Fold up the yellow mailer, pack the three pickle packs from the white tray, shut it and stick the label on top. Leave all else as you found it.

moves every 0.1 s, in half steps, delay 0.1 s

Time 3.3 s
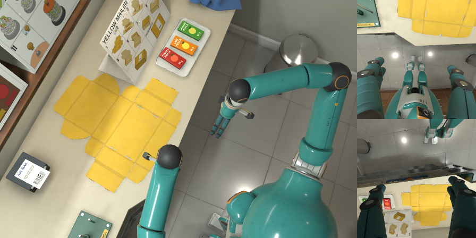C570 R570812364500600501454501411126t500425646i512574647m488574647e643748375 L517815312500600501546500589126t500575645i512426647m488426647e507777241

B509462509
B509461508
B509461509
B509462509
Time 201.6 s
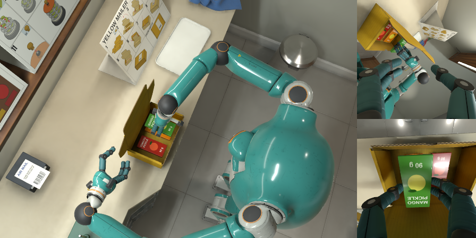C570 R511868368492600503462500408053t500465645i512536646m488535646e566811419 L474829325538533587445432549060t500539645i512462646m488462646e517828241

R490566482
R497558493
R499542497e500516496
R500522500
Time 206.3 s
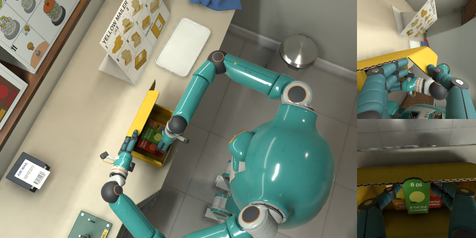C570 R517884360483598505461498408066t500458645i512541646m488541646e567820419 L486835345524536590540412525033t500528645i512477645m488478645e522841243

Rt500499500 L497516501476500525500t500489498
Ri500507502 L497514498471494520500t500493499i500501501
L496512495470490519500t500496500i500498501m500498501
L494510494467488520500t500497500i500498501
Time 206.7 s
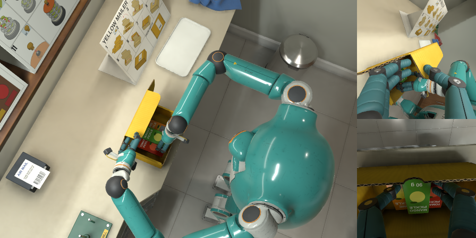C570 R517884360483598505461498408066t500458645i512541646m488541646e567820419 L486837345513557581555428542025t500523644i512481645m488482645e519834242

L493506496467488520500t500500501i500496501m500495501
L493504496470488519500t500505500i500492501m500491501
Ri500508501 L494504494471486520500t500506500i500491501m500491501
Rt500498500 L496504495470484522500t500507500i500491501m500491501
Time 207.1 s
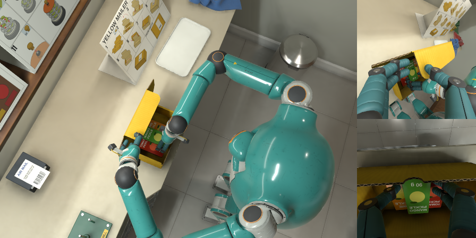C570 R517884360483598505461498408066t500458645i512541647m488541646e567820419 L485838343499572570560445558036t500528645i512475646m488475646e516825242

L496502495470484522500t500505500
L496502495470486522500t500507500i500494500m500494500
L494502494470486522500
Ri500508502 L494502494469484521500t500507500i500494500m500494500
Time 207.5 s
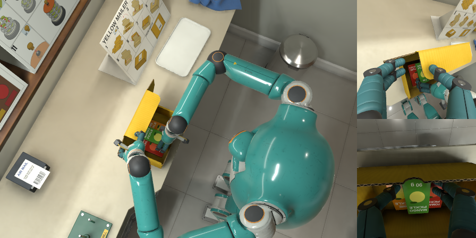C570 R517884360483598505461498408067t500457645i512541646m488541646e567820419 L484837342479583553560468573053t500537645i512467647m488467646e513818245

L494502494470484522500i500496500
L494502494477488519500
L495504497488492509500
L497506498495496501500t500498500
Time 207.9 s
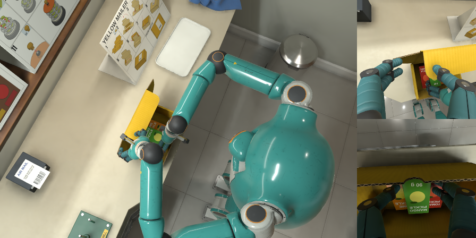C570 R517884360483598505461498408067t500457645i512542647m488541646e568820419 L484837340464586536556490582064t500544645i512463646m488463646e511813250

Lt500496500
Rt500500501 L496506500t500495501
Lt500494501
R503506499 Lt500494500
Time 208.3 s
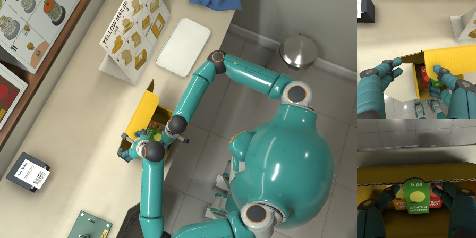C570 R517884360483598505461498408067t500457646i512542647m488541646e567820419 L484836340464586535556490582063t500543646i512463646m488463646e511813250

R503482499 L494508499t500493500
R504448500
R508412507t500501499i500498499 Lt500494500
R514412516497508498500i500494498e508446521
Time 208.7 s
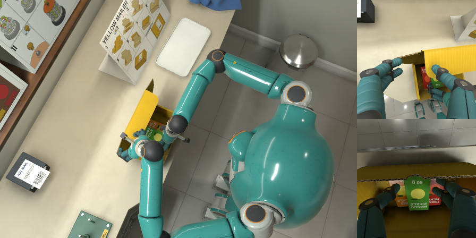C570 R518876360484598507461500408071t500457646i512549648m488541646e567814421 L483837340464586535556490582060t500540646i512463646m488463646e511813250

R518430525489520495500 Lt500495499
R518452536482536491500i500498499
R519472546474552489500i500498500
R518482551468562487500
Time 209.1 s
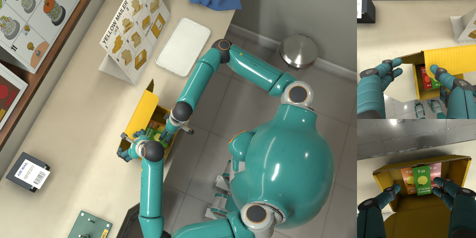C570 R523862366488599499444492418067t500458645i512543646m488541646e573809430 L483837340464586535556490582057t500537645i512463646m488463646e511813250

R520488556466562486500 Lt500498500
R519490561466562486500i500499500 Lt500499500
R519494561468562487500
R518496560468564487500t500501500i500499500m500499500 Lt500500501
